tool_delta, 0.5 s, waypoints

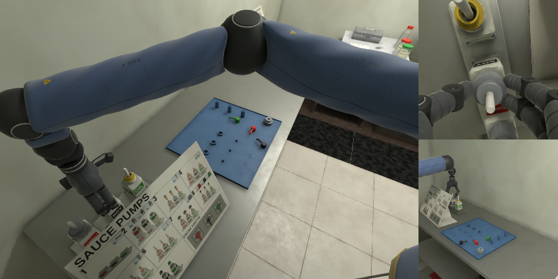R -327 585 283, 0 100 0, 67 -1 -74, 38, tips 0 -31 176, 15 30 178, -15 29 178. Base. Camera 729, 0 74 67, 100 -1 0

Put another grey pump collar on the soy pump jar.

R503500500501499612485t500512497i500490497m500491498 B500500500
